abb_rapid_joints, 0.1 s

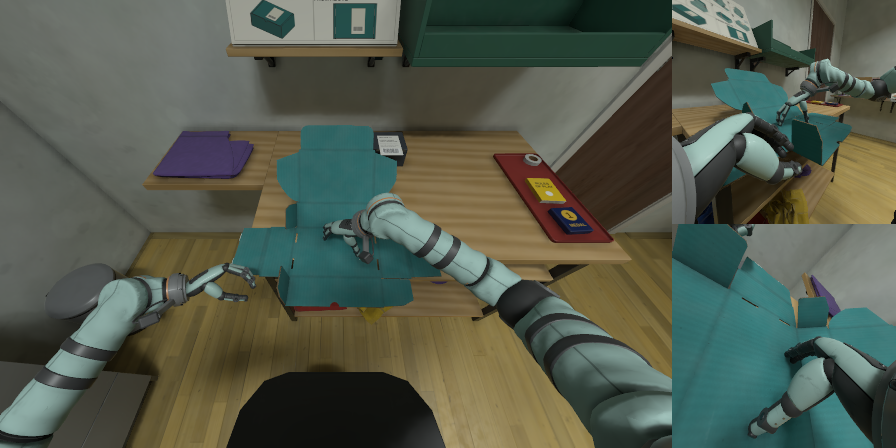R joints 49 29 -44 102 69 -81 27, 484 -14 794, 0 -1 -100, 54 84 -1, 81, tips 13 -12 103, 18 91 104, 3 91 104. L joints -5 45 -1 116 127 -64 -3, 344 197 828, -22 -79 -57, -85 44 -28, 17, tips 13 -25 105, 18 -54 105, 3 -54 105. Torso joints 201. Base. Head 0 43. Camera 162 0 1314, 60 0 -80, 0 -100 0
T_ROB_R: MoveAbsJ [48.6,29.4,-43.6,102.1,69.4,-81.0,26.7], vmax, fine, tool0;
T_ROB_R: g_MoveTo 80.6;
T_ROB_R: Set_thumb [12.6,-11.8,102.6];
T_ROB_R: Set_index [17.9,90.6,103.5];
T_ROB_R: Set_middle [3.3,91.4,104.3];
T_ROB_L: MoveAbsJ [-5.2,45.0,-1.5,116.4,127.0,-64.0,-2.6], vmax, fine, tool0;
T_ROB_L: g_MoveTo 16.8;
T_ROB_L: Set_thumb [12.9,-24.7,104.7];
T_ROB_L: Set_index [18.0,-54.0,105.4];
T_ROB_L: Set_middle [3.3,-54.3,105.5];
Set_torso [200.9];
Set_base [0.0,0.0,0.0];
Set_head [0.0,42.8];

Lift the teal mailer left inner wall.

T_ROB_R: MoveAbsJ [49.2,28.8,-44.4,100.2,70.0,-82.2,27.3], vmax, fine, tool0;
T_ROB_R: Set_thumb [13.2,-12.3,102.3];
T_ROB_R: Set_index [17.9,90.8,103.4];
T_ROB_R: Set_middle [2.0,94.9,104.4];
T_ROB_L: MoveAbsJ [-5.3,44.9,2.8,111.0,134.7,-72.4,-14.4], vmax, fine, tool0;
T_ROB_L: g_MoveTo 43.9;
T_ROB_L: Set_thumb [12.9,-9.8,104.7];
T_ROB_L: Set_index [18.0,-68.0,105.4];
T_ROB_L: Set_middle [3.3,-68.3,105.5];
